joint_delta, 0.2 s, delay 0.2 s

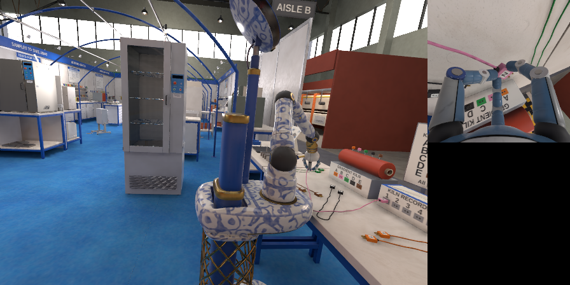R joints -78 37 -43 109 64 27 -59, 450 391 933, 31 33 -89, 55 70 45, 17, tips 0 -10 133, 23 10 146, -13 3 144. Torso joints 540. Base. Camera -327 -796 1325, 11 97 -20, 99 -10 6

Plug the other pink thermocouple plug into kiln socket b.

R435669379319449587840485t500501499i482495492m518497490 B500500500
